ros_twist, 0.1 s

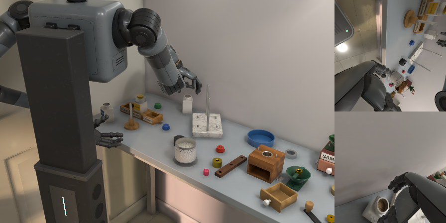R 606 -224 122, 0 0 -100, 28 -96 0, 72, tips 17 2 124, 28 91 125, 6 91 124, -13 40 66. L 100 -67 143, 20 -91 35, -35 27 90, 96, tips 17 13 122, 29 -106 123, 6 -107 125, -18 -107 121. Base. Camera -967 -680 818, 84 30 -45, 34 -94 0

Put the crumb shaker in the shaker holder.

right_twist: {linear: {x: 0.001, y: 0.006, z: -0.066}, angular: {x: 0.00, y: 0.00, z: 0.00}}
right_gripper: {position: 0.063}
right_thumb: {thumb_x: 0.000, thumb_y: 0.024, thumb_z: 0.000}
right_index: {index_x: 0.001, index_y: -0.025, index_z: 0.000}
right_middle: {middle_x: 0.000, middle_y: -0.025, middle_z: 0.000}
right_ring: {ring_x: 0.000, ring_y: 0.000, ring_z: 0.000}
left_twist: {linear: {x: 0.000, y: 0.000, z: 0.000}, angular: {x: 0.00, y: 0.00, z: 0.00}}
left_gripper: {position: 0.096}
left_thumb: {thumb_x: 0.000, thumb_y: 0.000, thumb_z: 0.000}
left_index: {index_x: 0.000, index_y: 0.000, index_z: 0.000}
left_middle: {middle_x: 0.000, middle_y: 0.000, middle_z: 0.000}
left_ring: {ring_x: 0.000, ring_y: 0.000, ring_z: 0.000}
cmd_vel: {linear: {x: 0.000, y: 0.000}, angular: {z: 0.00}}
